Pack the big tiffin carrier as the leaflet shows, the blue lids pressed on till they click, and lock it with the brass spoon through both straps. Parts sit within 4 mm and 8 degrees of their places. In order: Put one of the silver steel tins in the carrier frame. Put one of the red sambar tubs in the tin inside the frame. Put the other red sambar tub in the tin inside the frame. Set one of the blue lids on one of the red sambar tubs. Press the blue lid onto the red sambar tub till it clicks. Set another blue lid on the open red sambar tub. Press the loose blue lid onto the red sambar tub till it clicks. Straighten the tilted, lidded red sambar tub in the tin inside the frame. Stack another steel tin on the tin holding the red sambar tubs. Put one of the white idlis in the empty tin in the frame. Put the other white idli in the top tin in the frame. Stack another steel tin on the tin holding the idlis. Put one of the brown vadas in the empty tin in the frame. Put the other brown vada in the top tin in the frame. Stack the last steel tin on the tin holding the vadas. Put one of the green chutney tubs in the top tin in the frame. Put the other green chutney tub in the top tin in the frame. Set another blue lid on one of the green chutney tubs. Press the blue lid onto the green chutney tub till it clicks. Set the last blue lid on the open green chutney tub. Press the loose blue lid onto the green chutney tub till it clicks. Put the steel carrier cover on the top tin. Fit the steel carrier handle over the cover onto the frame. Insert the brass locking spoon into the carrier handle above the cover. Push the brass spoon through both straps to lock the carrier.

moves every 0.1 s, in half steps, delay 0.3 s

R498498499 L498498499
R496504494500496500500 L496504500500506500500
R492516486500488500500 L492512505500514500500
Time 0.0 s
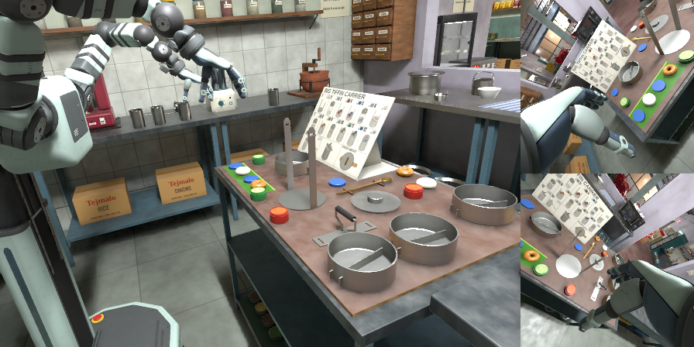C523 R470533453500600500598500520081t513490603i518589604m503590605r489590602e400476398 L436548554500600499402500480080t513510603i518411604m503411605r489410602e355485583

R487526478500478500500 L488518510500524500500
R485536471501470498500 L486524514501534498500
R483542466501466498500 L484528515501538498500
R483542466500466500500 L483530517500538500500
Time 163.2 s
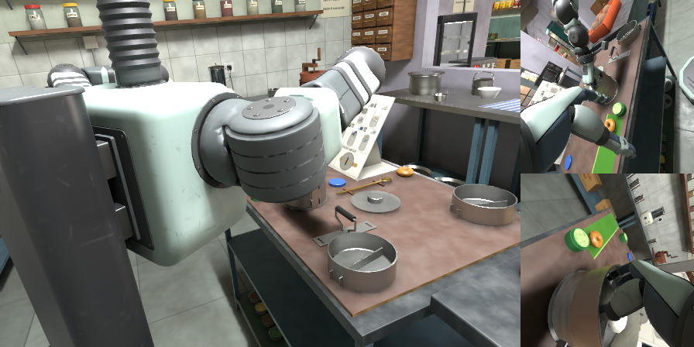C523 R512603478522597506471500596037t513505605i512571605m506537553r492536547e538520398 L452577490502600499404502528080t513511603i520414605m505410605r492466555e373516463

hold
R501496498
R501478498e500496500
R500460496i500501500m500500501r500500501e502482494
R499454491t500501500m500499505r500499504e503476493
R496456483t500502500m500499506e504472491 L502498494
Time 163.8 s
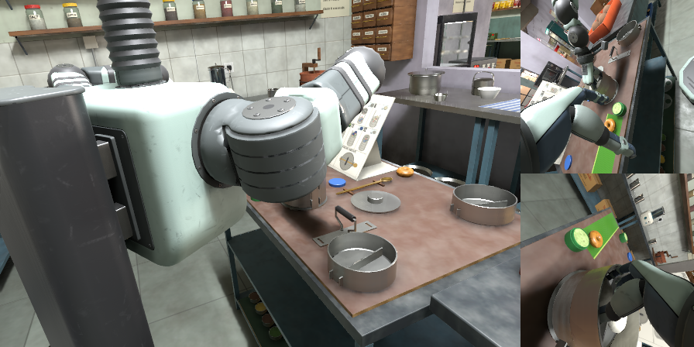C523 R512603478522597506471500596042t513501605i513575605m506537553r492536547e537520398 L452577490502600499404502528080t513511603i520414605m505410605r492466555e373516463

R494458470m500499506r500499505e510470485 L517502478500504500500
R492462452498498499500m500500505r500499504e520470475 L534506460501508498500
R498466426r500499504 L553508439501512498500
R504470403499498502500 L564510426499514497500
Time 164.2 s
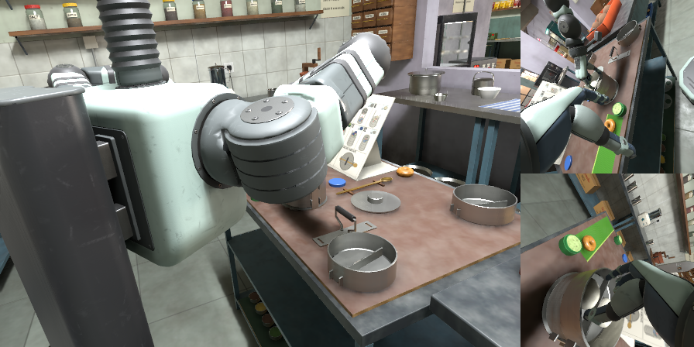C523 R511593476522597507471500596042t513502605i513576605m506536558r492535551e539515395 L453577489502600499404502528080t513511603i520414605m505410605r492466555e373516463

R524476396500496504500 L569514419500514496500
R545482402498496506500 L569514419500514496500
R562484408495494507500e564498404 L569514419499516497500
R570486415497492507500 L568512421497516497500
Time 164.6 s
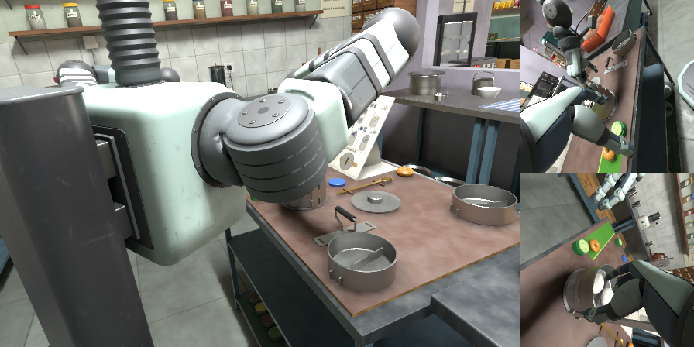C523 R512586460521598507469500595041t513502605i513576605m506536562r492534555e546507386 L465580476503600498407504537080t513511603i520414605m505410605r492466555e378514465

R577486420497492507500 L568514421498516495500
R581486421497492507500 L569512419500516496500e580500519
R581486421495492509500 L569514419499514497500
R579486421495492507500 L568514421497514497500
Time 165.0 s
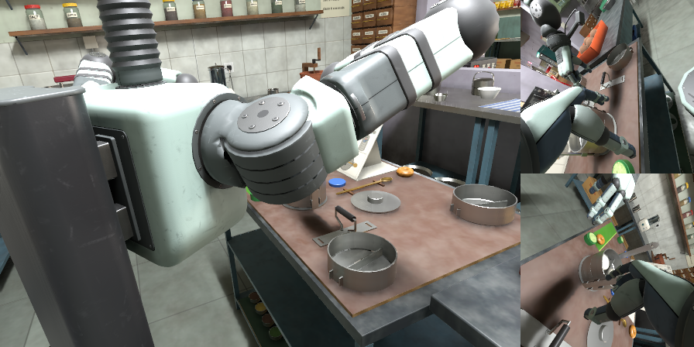C523 R526583440516599506465500594041t513502605i513576605m506536562r492534555e560505365 L480583459505600496412506547080t513511603i520414605m505410605r492466555e391511470

R578486423497492507500 L567514423498516495500
R578486423495492507500 L567516423500516496500
R580486423495492507500e500530421 L567518423500516496500
R578486424495492507500e496528432 L567518423497514497500e596522489
